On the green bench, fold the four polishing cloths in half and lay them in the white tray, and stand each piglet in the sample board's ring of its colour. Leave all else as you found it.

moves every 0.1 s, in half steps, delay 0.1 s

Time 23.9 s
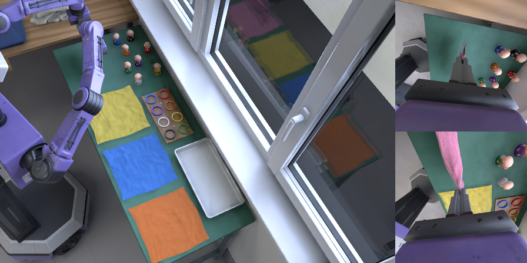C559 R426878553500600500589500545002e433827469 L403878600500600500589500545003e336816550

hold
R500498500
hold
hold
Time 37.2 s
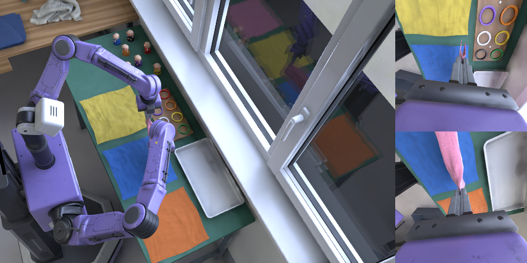C559 R503876437500600500596500529002e490817355 L488877487500600499596500528003e410808516

R506500493500498498500 L505500495500498498500e515552537
R516500487501498494500 L512500486501498494500e513526516
R529500476505496487500 L523500475503496486500e514504495
R539500467506494483500 L532500465507494481500e516494485
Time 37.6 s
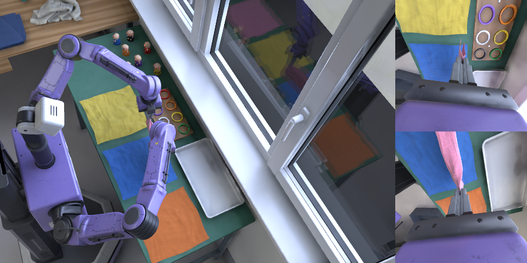C559 R505877436502600500596498529002e490817354 L489877487502600500596498529003e413818524

R554500458508492477500 L542500455508492477500
R566500451509492473500 L552498447509492471500
R573498448510492469500 L559498445510490469500
R573500448510492468500 L562498443512490468500
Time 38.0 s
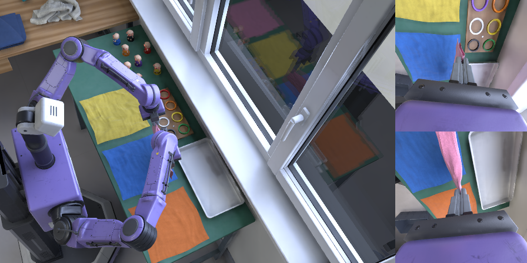C559 R514877429516599506593483533002e489818345 L497877479516599506593483533003e417816520

R574498451513492466500 L561498445513492466500e532484456
R574498453513492466500 L561498447513492466500e532486456
R573498455512492468500 L560498449513494466500
R573500456512494468500 L562498452513494466500
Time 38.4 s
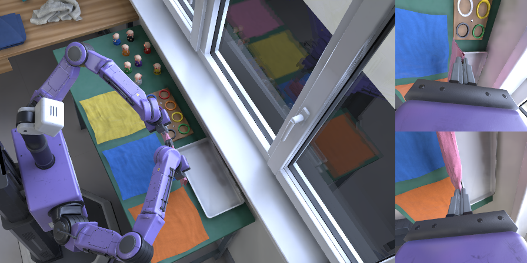C559 R528876421534593515586463535002e487821333 L508877469534593514586463535003e422813513

R574500461512494468500 L563498454513494466500
R575500463515496467500 L565498456513494466500
R583500467515496467500 L571500462515494467500
R590504471515496465500 L580504469515496465500e541506436
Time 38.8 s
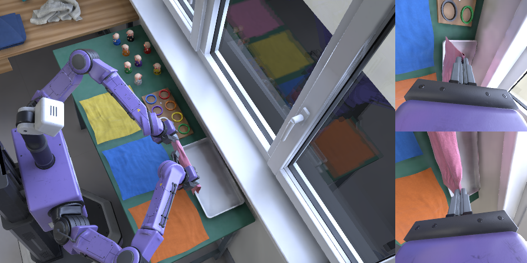C559 R541876414551583523576444534002e485826323 L519876461550583523576445535003e428811503

R594506480515496465500 L588506477517496465500e542516438
R594510489515496467500 L590510488515498465500e543522443
R589512498514498468500 L585512499515498467500e537524450
R579514507513498472500 L577514507514500470500e535526461
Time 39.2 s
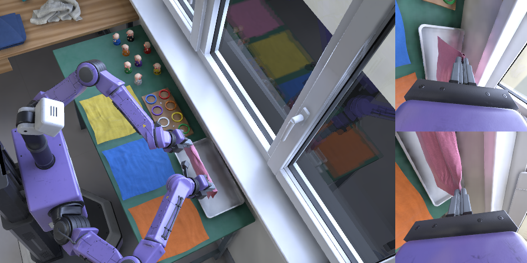C559 R557878411565569532562428530002e485833318 L534878457565569532562428530003e436813492

R570518518512498476500 L570518518513500474500e530530470
R563524526512500478500 L563522526512500478500e530532481
R558528531509500482500 L558528533509500482500
R554530532506500485500 L553530534506500485500
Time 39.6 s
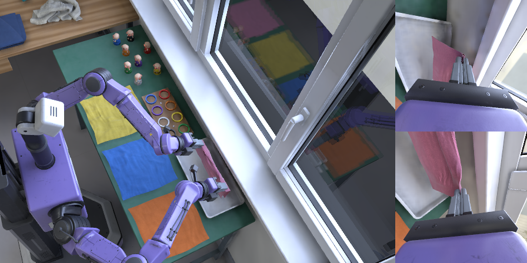C559 R570881414574556537551417525002e488837320 L546881460574557536551418525003e441818486

R547530528504500491500 L548532531504500491500
R539528524 L541528525
R531524518 L532524520
R523520514 L523518514
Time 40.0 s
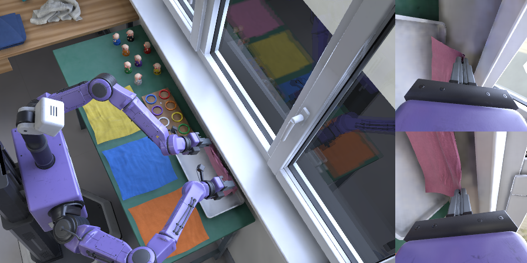C559 R578887418577552538546414523002e493839326 L555887465577552538547415523003e446824484

R514514510 L514514510
R509510506 L511508507
R505504503 L505506503
hold
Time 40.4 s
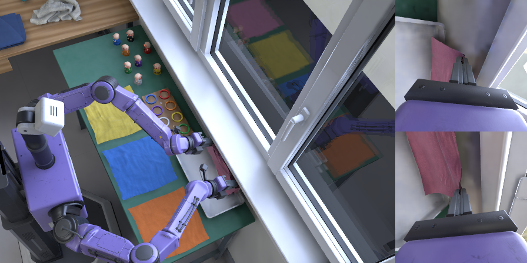C559 R580889420577552538546414523002e495841330 L557889467577552538546414523003e448827484

hold
hold
hold
hold
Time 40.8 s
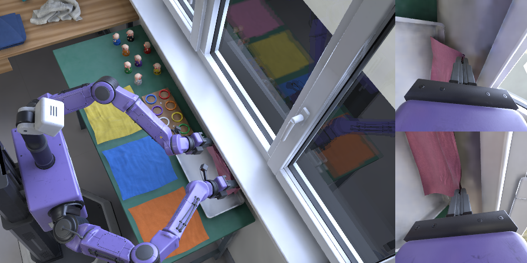C559 R581889420577552538546414523002e495841330 L558889467577552538546414523003e448827484

hold
hold
hold
hold
hold
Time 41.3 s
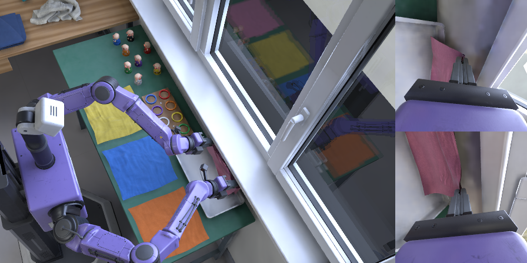C559 R581889420577552538546414523002e495841330 L558889467577552538546414523003e448827484

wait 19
R498502500 L498500500
R494506499 L494504499
R489510495499500504500 L489510495500500502500
R482518489497500505500 L482518491497500505500
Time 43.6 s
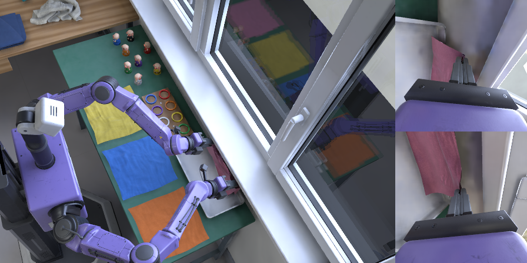C559 R580890420577552538546414523002e495841330 L557890467577552538546414523003e448827484

R475524485496500509500 L474526487495500511500e500502508
R471530484493500513500 L471530484495500513500e499504510
R468530486492500515500 L469532484492500515500
R468532486492500516500 L469532484492500516500
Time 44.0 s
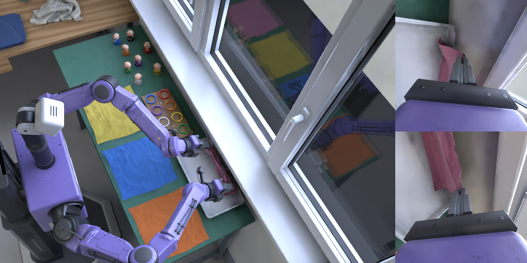C559 R576894417574557536551418525002e494841328 L553894464574557536552418525003e448827485

R469532484491500518500 L468532486491500518500
R471532484491500520500 L471532484491500520500
R471532484491500520500 L471532484491500520500
R472530487491500520500 L472530487491500520500
